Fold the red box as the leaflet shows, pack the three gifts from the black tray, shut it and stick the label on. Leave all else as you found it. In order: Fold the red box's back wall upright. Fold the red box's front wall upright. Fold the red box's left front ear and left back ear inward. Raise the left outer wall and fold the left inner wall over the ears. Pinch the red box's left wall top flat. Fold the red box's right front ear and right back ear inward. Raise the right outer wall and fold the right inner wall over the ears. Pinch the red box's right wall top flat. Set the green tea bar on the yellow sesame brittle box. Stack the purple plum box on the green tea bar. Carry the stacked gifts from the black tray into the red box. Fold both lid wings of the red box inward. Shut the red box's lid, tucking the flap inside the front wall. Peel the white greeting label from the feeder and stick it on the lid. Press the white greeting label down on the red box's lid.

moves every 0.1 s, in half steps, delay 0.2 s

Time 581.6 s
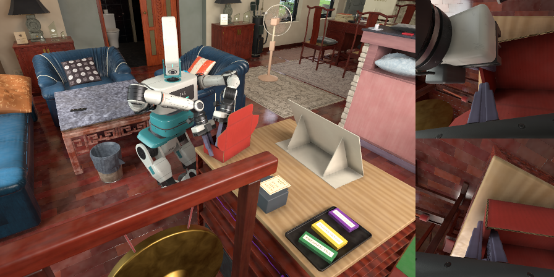C532 R507702532532589468570501571009e421615527 L512686528478590463567541562000e535632627

L500534500
L500542500
L500550500
L500552500
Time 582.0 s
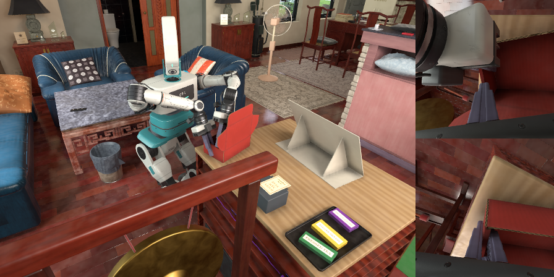C532 R507702532532589468570501571009e421615527 L512686528477589461566543561000e536632628

R500502500500500500505
hold
hold
hold
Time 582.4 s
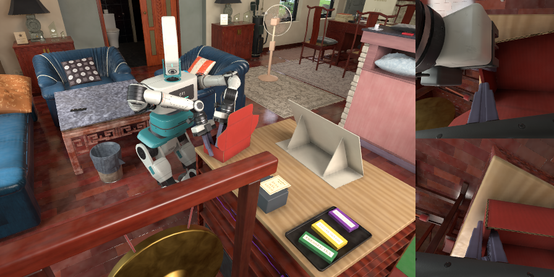C532 R507702532532589468570500571013e421615527 L512686528477589461566544561000e537633628

hold
L500554500
hold
hold
R502504494497500505486
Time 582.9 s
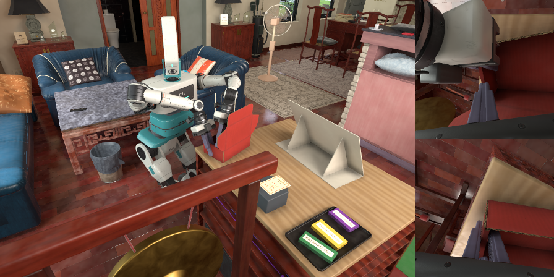C532 R507702533532589468570501571014e421615527 L512686528477589461566544561000e537633628

R500504493493500507500
hold
hold
hold
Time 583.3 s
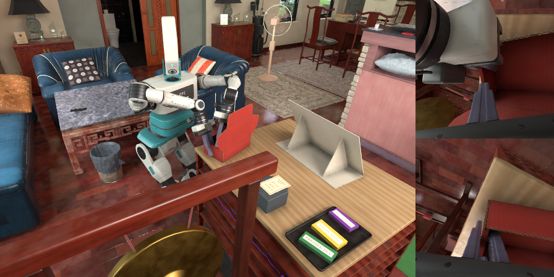C532 R507702532529589464570506571014e423614528 L512686528476589461566544561000e537633628

hold
hold
R501504496496500507505
hold
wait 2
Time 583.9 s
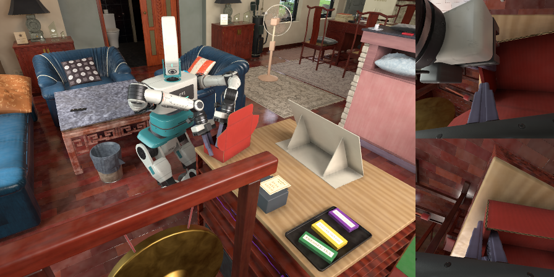C532 R507702533532589467570502572009e421615527 L513686528477589461566544561000e537633628

hold
hold
hold
hold
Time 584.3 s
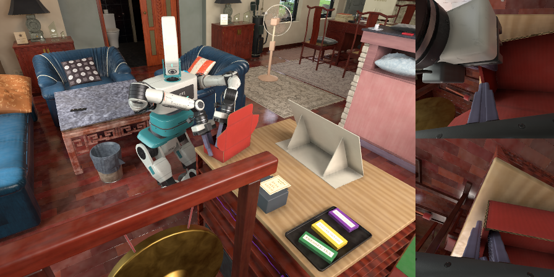C532 R506702533530589465570505572014e423614528 L512686528477589461566544561000e536633628

hold
hold
L500530500
L502508501
L502488504
